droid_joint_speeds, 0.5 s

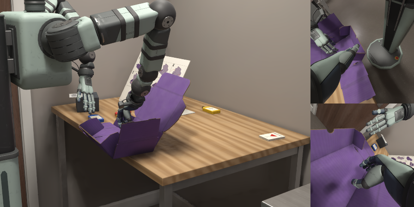R joints 109 11 26 114 -9 2 -93, 366 -9 832, 2 0 -100, -2 100 0, 44, tips 12 13 104, 17 67 105, 3 73 105, -11 73 102. L joints 127 44 25 134 33 -15 -94, 266 211 892, -32 33 -89, -3 93 36, 25, tips 47 -87 62, 23 -120 81, 3 -129 85, -15 -121 82. Torso joints 760. Base. Camera -357 -1296 1307, 54 81 -25, 83 -55 1

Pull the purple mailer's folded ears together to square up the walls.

[0.35, 0.48, -0.25, 0.01, -0.04, -0.71, 0.11, 0.68, -0.001, -0.004, -0.001, 0.000, -0.004, -0.001, 0.000, -0.012, 0.000, 0.000, -0.015, 0.000, -0.02, 0.47, -0.18, -0.07, -0.26, -0.03, -0.58, 0.69, 0.000, 0.000, 0.000, 0.000, 0.000, 0.000, 0.000, 0.000, 0.000, 0.000, 0.000, 0.000, 0.000, 0.000, 0.000, 0.000]
